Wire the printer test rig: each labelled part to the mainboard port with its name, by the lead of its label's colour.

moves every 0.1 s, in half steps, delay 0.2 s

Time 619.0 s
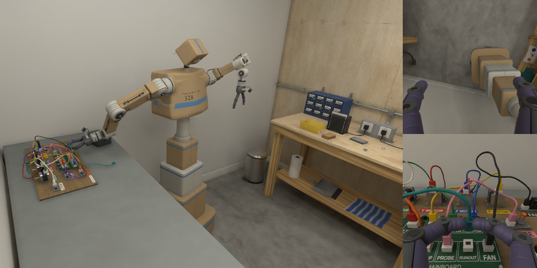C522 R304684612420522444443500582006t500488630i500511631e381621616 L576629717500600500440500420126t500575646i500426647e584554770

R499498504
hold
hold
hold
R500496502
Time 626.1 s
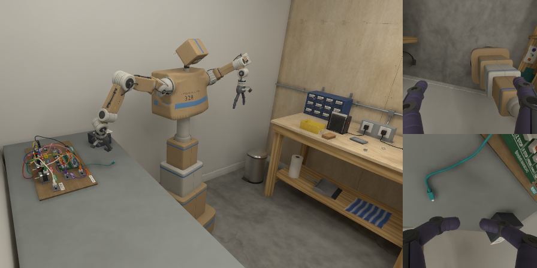C522 R363679604488584553407472523025t500479630i500521630e400573592 L576629717500600500440500420126t500575646i500426647e584554770

R546546507510506461500
R535546507507506473500
R523538506502504484500
R511526505500502492500
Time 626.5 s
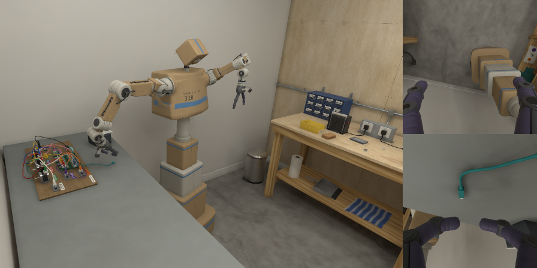C522 R373689605513579560403497525025t500479630i500521630e395587593 L576629717500600500440500420126t500575646i500426647e584554770

R503512503
hold
hold
hold
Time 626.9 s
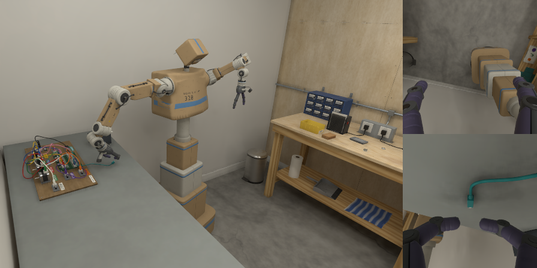C522 R375693605516579560403500526025t500479630i500521630e394591593 L577629717500600500440500420126t500575646i500426647e584554770

R496516501502500500500
R488536499501498502500
R495538503502498500500e497588512
R503526505502500499500e506570508
R509514504502500499500e512540501
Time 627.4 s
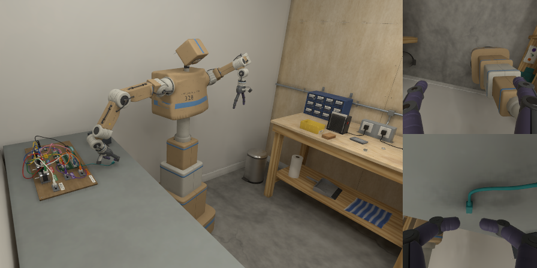C522 R373698604515578560403499526025t500479630i500521630e393602595 L577629717500600500440500420126t500575646i500426647e584554770

R503506505e508518500
R503504505
hold
R499498504
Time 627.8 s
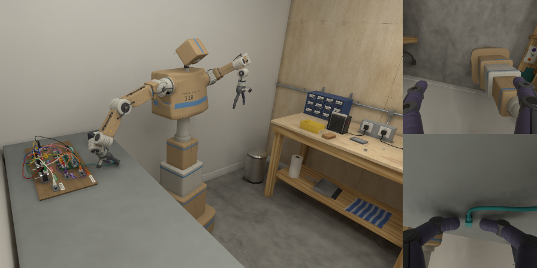C522 R374702604516577561403500526025t500479630i500521630e395608595 L577629717500600500440500420126t500575646i500426647e584554770

hold
hold
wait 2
R500496506
hold
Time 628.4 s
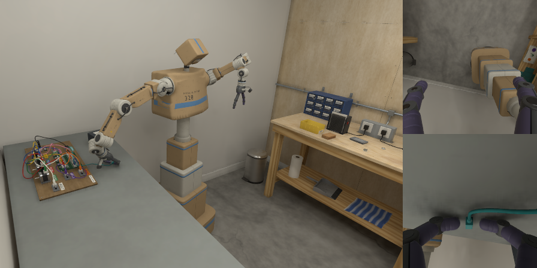C522 R374702604516577561403500526025t500479630i500521630e395608595 L576629717500600500440500420126t500575646i500426647e584554770

hold
hold
Rt500504500i500495500
hold
Rt500504500
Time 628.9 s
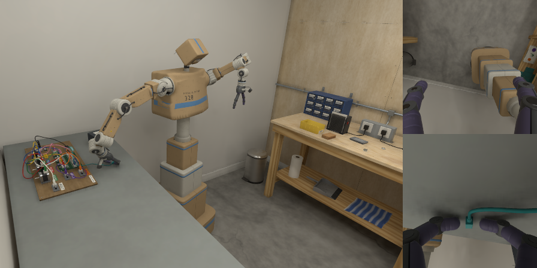C522 R374702604516577561403500526025t500479630i500521630e394608595 L576629717500600500440500420126t500575646i500426647e584554770

Rt500503500i500495500
Rt500503500i500495500
Rt500503500
Rt500503500i500495500
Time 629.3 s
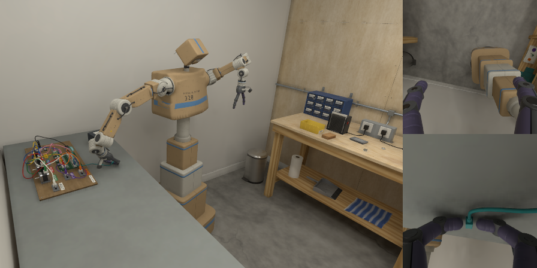C522 R374702604516577561403500526014t500484630i500515630e394608595 L576629717500600500440500420126t500575646i500426647e584554770

Rt500504500i500495500
Rt500504500i500495500
Rt500501499i500496498
Rt500507494i500487491
Rt500513490i500479483
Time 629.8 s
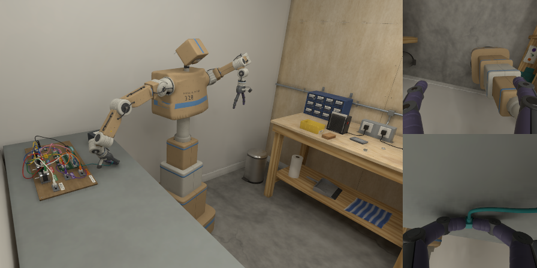C522 R374702604516577561403500526006t500487631i500510631e394608595 L577629717500600500440500420126t500575646i500426647e584554770

Rt500515489i500477482
Rt500516490i500476483
hold
hold
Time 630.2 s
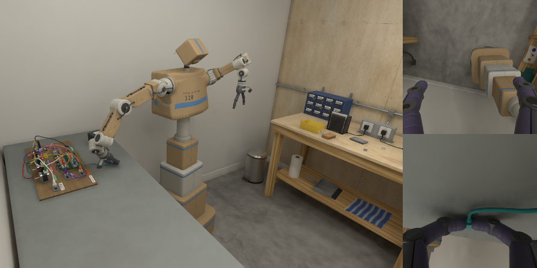C522 R374702604516577561403500526005t500488629i500509630e394608595 L576629717500600500440500420126t500575646i500426647e584554770

Ri500476482
R499492504
R499482504
R498468501499504504500e491448494
R499452496498510510500e497416487
